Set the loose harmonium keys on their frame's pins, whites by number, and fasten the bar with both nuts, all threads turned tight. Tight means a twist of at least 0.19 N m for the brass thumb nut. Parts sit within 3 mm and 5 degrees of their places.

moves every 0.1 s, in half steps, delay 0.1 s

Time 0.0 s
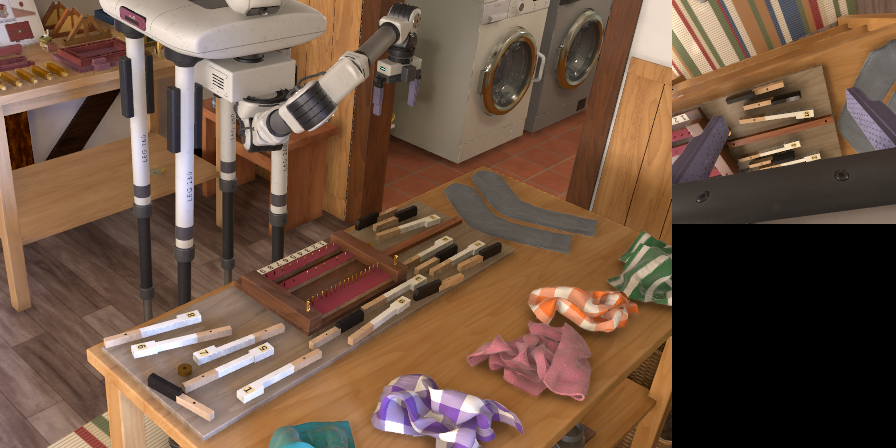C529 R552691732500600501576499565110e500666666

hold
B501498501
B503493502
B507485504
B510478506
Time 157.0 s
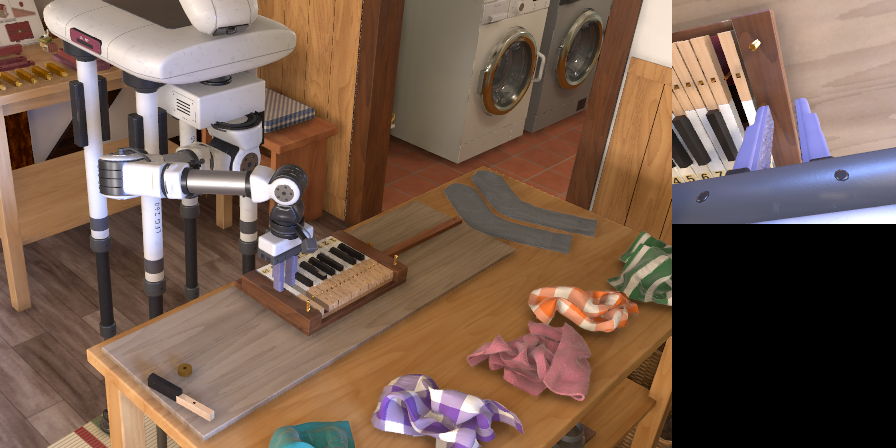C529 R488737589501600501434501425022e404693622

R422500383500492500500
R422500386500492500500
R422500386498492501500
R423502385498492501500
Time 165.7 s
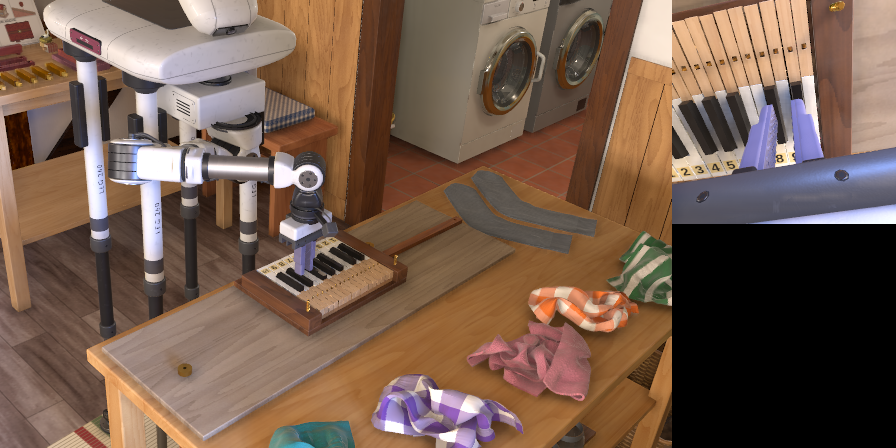C529 R503737612501600500435501424016e411684620

R588502588500456500500
R596500598500452500500
R597500599500452500500
R599500598500452500500
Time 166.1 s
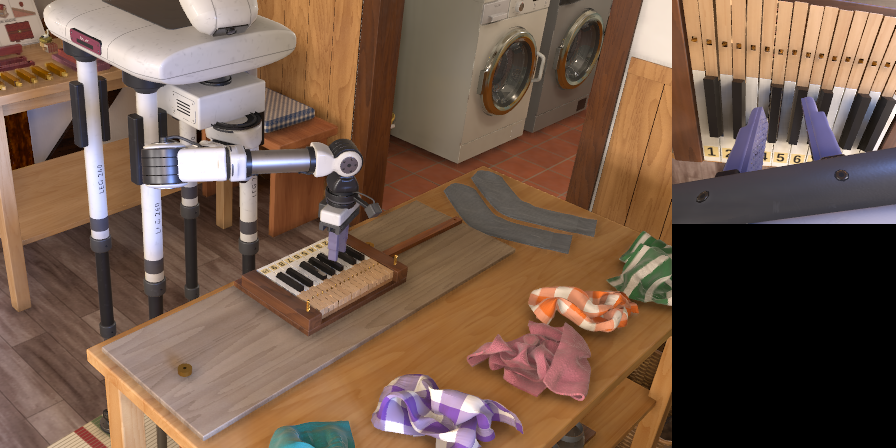C529 R522737631501600500463500407033e430682613

R599500598502452499500
R598500601502452499500
R597500599500452500500e645524499
R597500599500452500500e653542509
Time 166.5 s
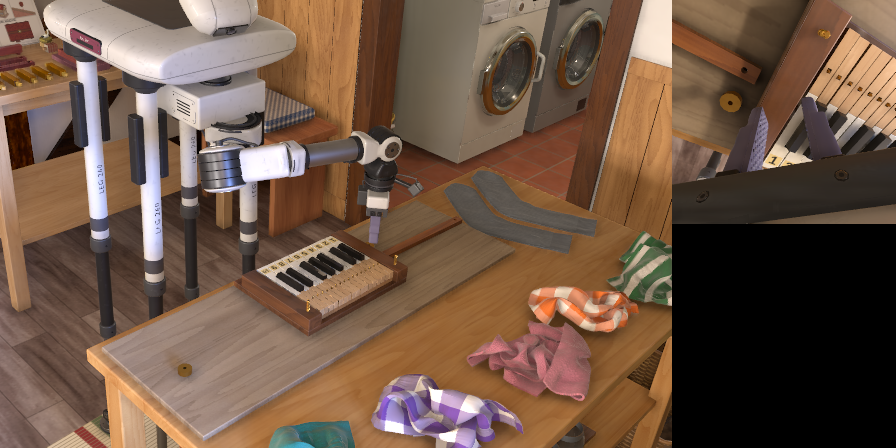C529 R545737655500600500503500400033e467682610

R600502600502450499500e645532525
R597502599502450499500e635514544
R597500599499452498500e627506557
R597500599499452498500
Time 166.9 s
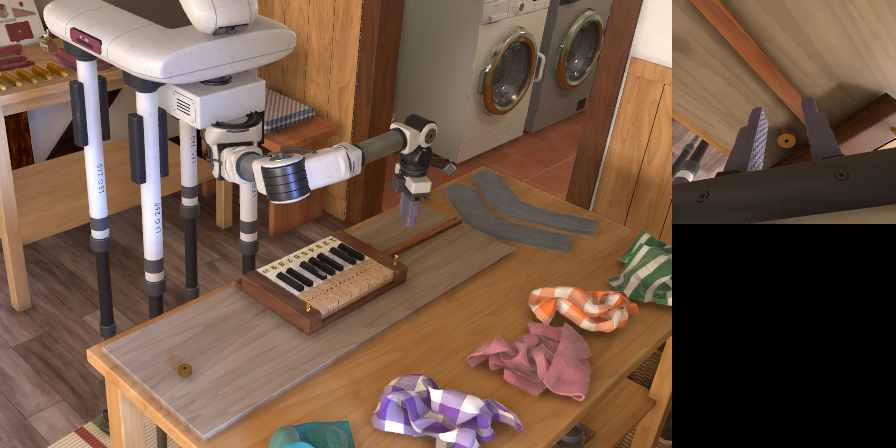C529 R564737674500600501534501406033e490686615

R596504598500452500500
R587522587502458499500
R573538572502464499500
R549542545500476497500
